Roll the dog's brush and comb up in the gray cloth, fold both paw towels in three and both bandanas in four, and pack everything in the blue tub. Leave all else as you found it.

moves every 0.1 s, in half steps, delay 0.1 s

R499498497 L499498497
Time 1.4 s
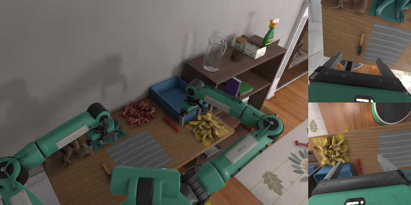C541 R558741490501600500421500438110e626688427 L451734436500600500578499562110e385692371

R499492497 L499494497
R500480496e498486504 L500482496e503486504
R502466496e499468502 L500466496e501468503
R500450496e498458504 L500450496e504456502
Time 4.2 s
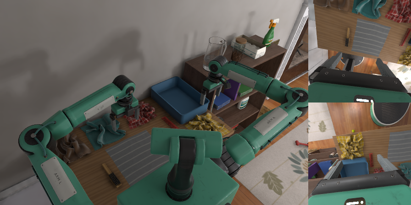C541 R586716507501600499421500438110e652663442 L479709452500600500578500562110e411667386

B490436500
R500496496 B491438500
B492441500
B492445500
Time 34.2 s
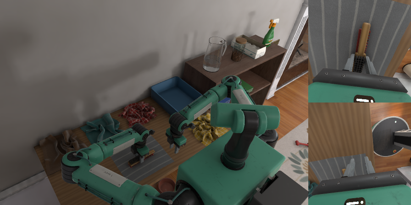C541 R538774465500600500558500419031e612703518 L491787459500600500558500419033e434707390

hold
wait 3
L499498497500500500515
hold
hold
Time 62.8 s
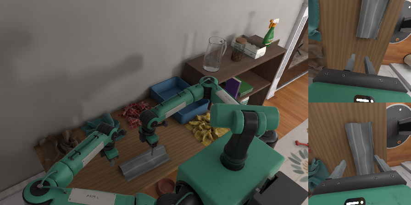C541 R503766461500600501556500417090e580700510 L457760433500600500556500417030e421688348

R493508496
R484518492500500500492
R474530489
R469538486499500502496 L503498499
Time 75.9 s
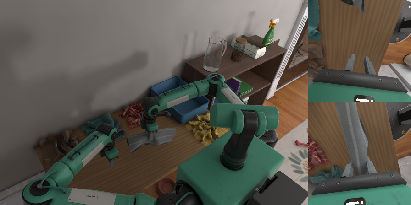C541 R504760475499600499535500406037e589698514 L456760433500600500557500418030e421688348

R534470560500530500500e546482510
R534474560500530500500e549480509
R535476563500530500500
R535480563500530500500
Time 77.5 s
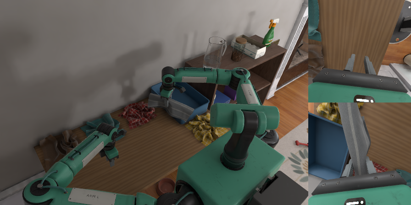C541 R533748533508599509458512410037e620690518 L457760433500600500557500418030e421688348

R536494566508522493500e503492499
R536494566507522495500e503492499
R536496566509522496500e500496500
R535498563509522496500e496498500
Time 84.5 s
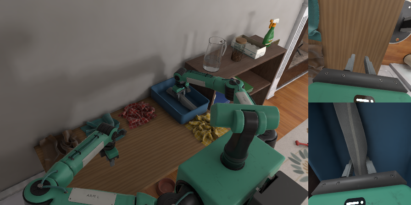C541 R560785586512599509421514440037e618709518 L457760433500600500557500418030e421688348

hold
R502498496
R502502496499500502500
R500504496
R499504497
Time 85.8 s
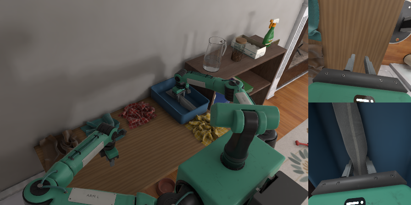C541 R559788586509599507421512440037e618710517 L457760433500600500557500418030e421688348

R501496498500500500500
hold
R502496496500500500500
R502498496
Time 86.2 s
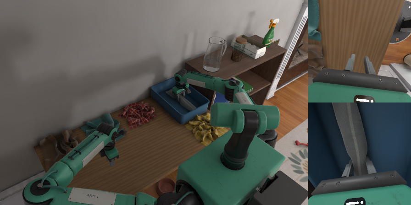C541 R559788586509599507421511440037e618710517 L457760433500600500557500418030e421688348

hold
hold
hold
R499496497499500502522
hold
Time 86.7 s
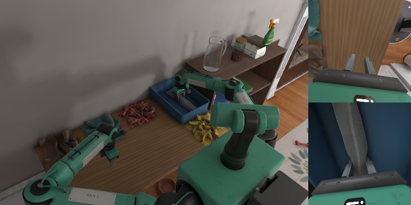C541 R559788586509599507421511440037e618710517 L457760433500600500557500418030e421688348

R501496498
hold
hold
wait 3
R502492496
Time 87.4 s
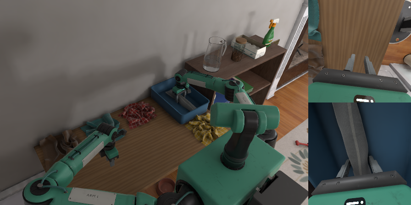C541 R559788586508599507421510440059e619710517 L457760433500600500557500418030e421688348

R502484496
R501474498497500501500
R499466497
R498458495
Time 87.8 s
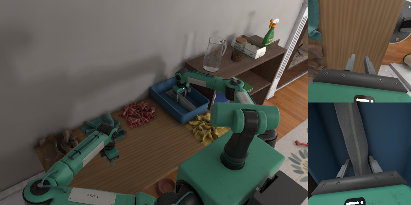C541 R559785586508600506421510440059e619709518 L457760433500600500557500418030e421688348

R499454493
R497450492499498502500
R498448490499496502500
R497442485499494502500
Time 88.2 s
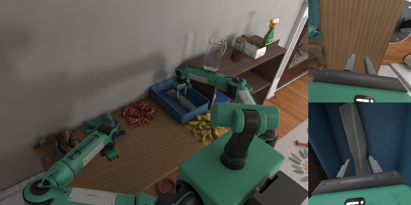C541 R559776585507600505421509440059e621705518 L457760433500600500557500418030e421688348

R495436479496492503500e509470500
R492434471496492503500
R492434467496494503500
R491442464496492503500
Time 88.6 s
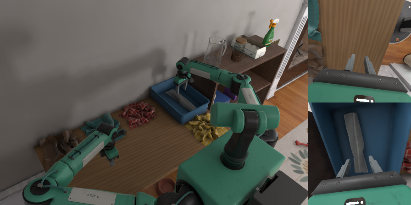C541 R557763581505600504424506436059e625699518 L457760433500600500557500418030e421688348

R490448463496490503495
R486452457496490503500
R483456451496490503500
R478458446498490504500
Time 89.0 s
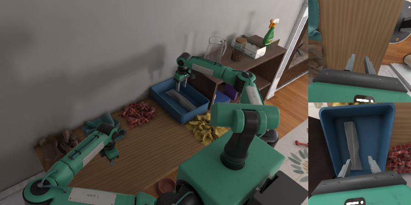C541 R555752573503600502428503431054e629695518 L457760433500600500557500418030e421688348

R478464446498490504497e508484497
R483474455496492503500
R489484469497494501500
R495492484
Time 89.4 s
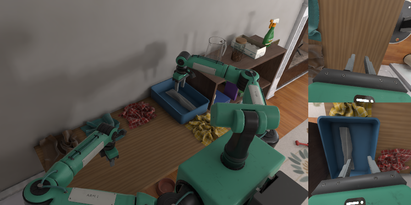C541 R551745563500600500433501426051e632692517 L457760433500600500557500418030e421688348

hold
hold
R490500488499494502500 L496498503
R477502479500488500500 L493498510
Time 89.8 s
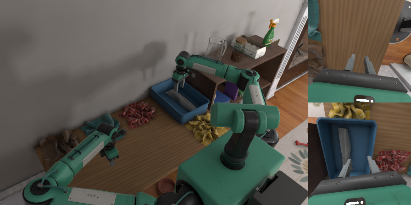C541 R550744561500600500434500425051e632692517 L457760433500600500557500417030e421688348

R460504468500478500500 L486500518
R449506460500472500500 L481500524
R443506453500468500500 L479500527
R441508452500466500500e456498502 L481500528
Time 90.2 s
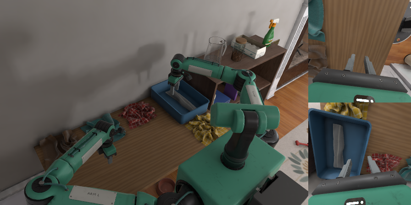C541 R541746554500600500448500415051e627693518 L453760438500600500557500418030e422688351

R443508453500468500500 L481500528e504500527
R443508453500468500500 L481498528
R443510453501468503500 L480498530
R444516451501468503500 L481504528
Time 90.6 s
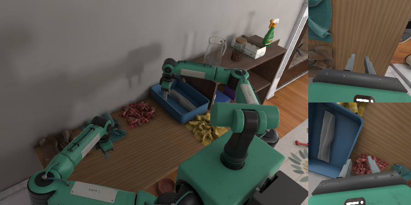C541 R529748544500600500470500405051e619692518 L449760444500600500556500417030e422688355

R443512453500468500500 L482500531
R441514452500468500500 L481500528
R441514452500468500500 L481502528
R441514454500468500494 L482504531502498501500
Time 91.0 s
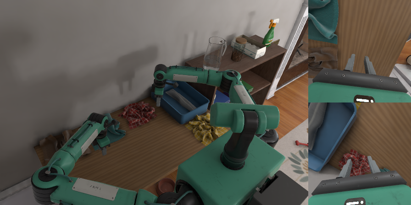C541 R516752534500600500493500400051e609694518 L444761451500600500556500417030e423689360

R440516455500468500500 L482504531
R440518455502468501500 L484506532500496500500
R440520455501468503500 L484506530e510504537
R439520457499468502495 L486508531500496500500e510502532
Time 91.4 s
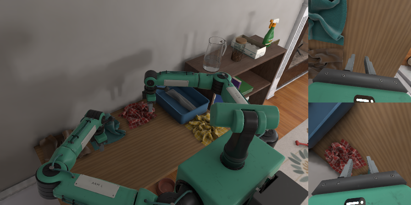C541 R505755526500600500514500401045e597697516 L441762457500600500558500418030e424691366

R438522459500470500500e431508480 L485508533
R435524460500470500500 L484510535502498501500
R433524459502468501500 L485512533501496503500
R434526457502468501495 L487514534
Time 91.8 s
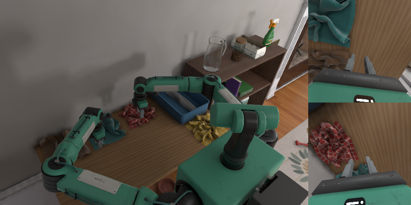C541 R489761517500600499539499408040e584699512 L436765465500600500560500420030e426692372

R435526460502470501500 L489512535500496500500
R438526464499470502496 L490512533
R452520471499476502500 L492508525
R472512481502486501500e464504479 L494506515
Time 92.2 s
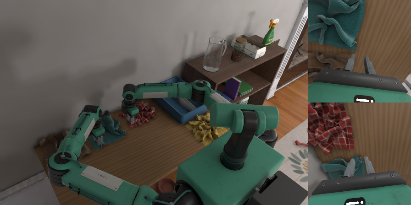C541 R476767508500600499559499419031e570703505 L433768472501600500562499421030e429694379

R489504490502494501500
hold
R503498499
hold
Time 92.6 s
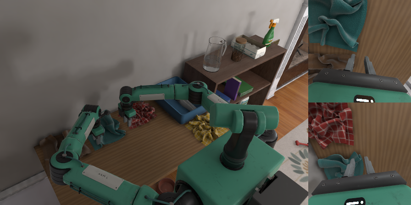C541 R473768507500600500562500422031e566703503 L433769473500600500562500421030e430695381

L502498501500498500500
hold
L503498499
R504498500
hold
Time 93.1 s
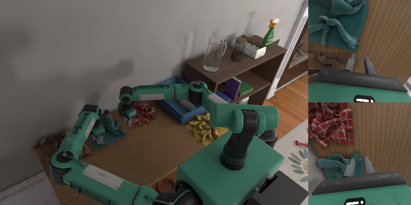C541 R473768507500600500562500422031e566703503 L433769473500600500562500422030e430695381

hold
hold
R503498499500494500500
R502498501500484500500
R503500504499474502500 L502498501501500503500
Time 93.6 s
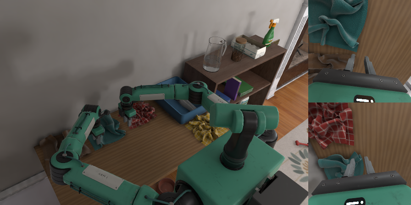C541 R473768507500600500563500422031e566703503 L433769473500600500562500422030e430695381

R503500504501468503500
R503500504501464503500 L502500501502502501500
R503500504501462503500 L502502501502502501500
R503500504502462501500 L502502501
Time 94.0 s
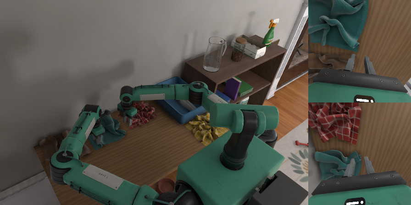C541 R473768508499600499579501438031e566704503 L433769474499600501562501421030e430695381

R503500504502462501500 L503502504502500501500
R503502504501462503500e496500498 L501504503504500502500
R502504505499462502500 L502504501
R500502504499464502500 L502506501
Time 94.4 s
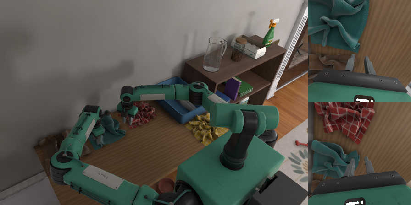C541 R473769509498600499593502463031e567704503 L432770474499600502562503421030e430696382

R499504502501464503495 L501506503501502503500
R501504503501464503500 L499506502
R501506503502462501500 L502506501502500501500
R501506503502462501500 L502508501502500501500
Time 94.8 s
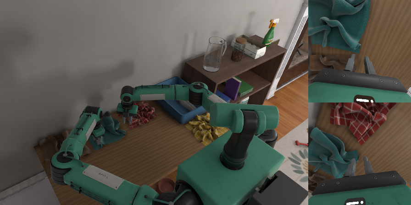C541 R472770510497600498599503489026e567705503 L432772475497600503561504421030e430696382

R499508502501462503500 L501510503
R499508502499464502500e492504494 L499510502502500501500
R501508503499464502500 L499510502504500502500
R499506502501462503500 L500510500
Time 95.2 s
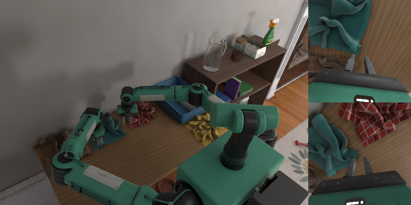C541 R472772511496600497598504517026e566706503 L432774476497600504561505421030e430698382

R499508502501462503500 L502510501
R498510504501466503500 L501510503502500501500e505504512
R498512504501468503500 L501514503
R496520503501472503500 L501520503
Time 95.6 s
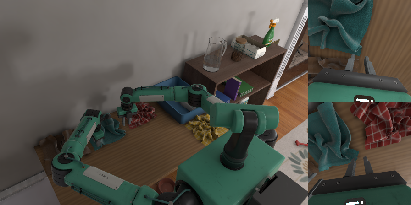C541 R471775511496600496590505542026e566708502 L431777476496600505561507421030e430699382

R496528503501476503500 L499526502
R497532501501480503500 L500526500
R498530499501484503500 L502524501
R499526497499490502500 L503520499
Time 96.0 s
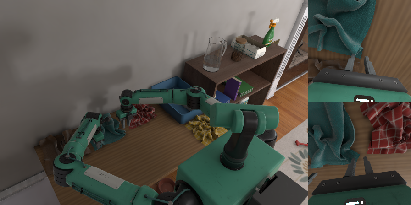C541 R470780512495600496581507559026e564711501 L431782477496600506561507421030e431702383

R500524496500496500500 L503518499
R499522497e486508488 L503516499
R499520497 L503512499
R501512498 L501506498
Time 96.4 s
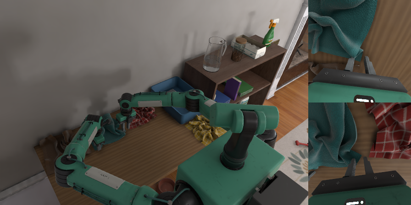C541 R469786512495600495578507562026e563714499 L431787477496600506561507421030e431704384

R504506497 L501502498
R503502499
R503500499
hold
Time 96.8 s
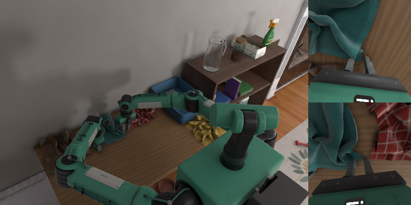C541 R469788512494600496578507562026e562715499 L431788477496600506561507421030e431705384

hold
L503498499
hold
L504498500
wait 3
R501498503
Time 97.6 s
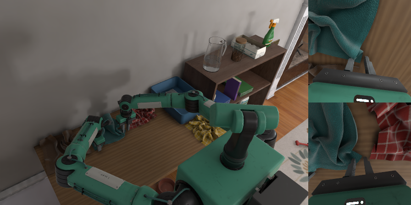C541 R469788512494600496578507562026e562715499 L431788477496600506561507421030e431705384

R501498507
R500496509
R499496506500502500500
hold
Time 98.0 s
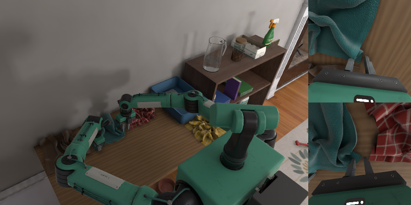C541 R469788513495600496578507562026e562715498 L431788477496600506561507421030e431705384

R503498499
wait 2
R503500499
R503502499 L501502498
R501504498 L501504498
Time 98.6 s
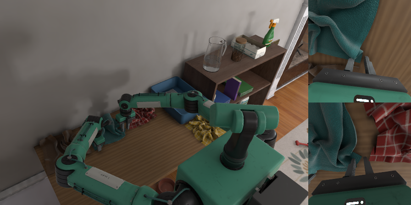C541 R468788514495600496579507561026e561715498 L431788477496600506561507421030e431705384

R501504498 L503506499
R503504499 L503504499
R503504499 L503506499
R503506499500500500497
